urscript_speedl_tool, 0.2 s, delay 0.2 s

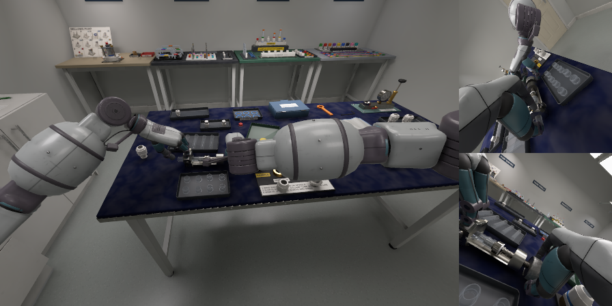R 14 471 532, 0 94 34, 0 -34 94, 35, tips 23 19 153, 22 94 155, 9 54 84. L -195 445 513, 12 95 27, -99 13 -3, 17, tips 21 -32 153, 23 -85 155, 9 -55 93. Base. Head -1 40. Camera 505, 0 64 76, 100 0 0

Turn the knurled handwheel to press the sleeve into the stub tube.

speedl(in_tool([-0.001, 0.002, 0.002, -0.20, 0.01, 0.00]), a=5) # right
rq_move(186) # right
set_thumb([0.000, 0.000, 0.000]) # right
set_index([0.000, -0.010, 0.000]) # right
set_middle([0.000, 0.000, 0.000]) # right
speedl(in_tool([0.000, 0.000, 0.000, 0.00, 0.00, 0.00]), a=5) # left
rq_move(225) # left
set_thumb([0.000, 0.000, 0.000]) # left
set_index([0.000, 0.000, 0.000]) # left
set_middle([0.000, 0.000, 0.000]) # left
set_base([0.000, 0.000, 0.00])
set_head([0.00, 0.00])
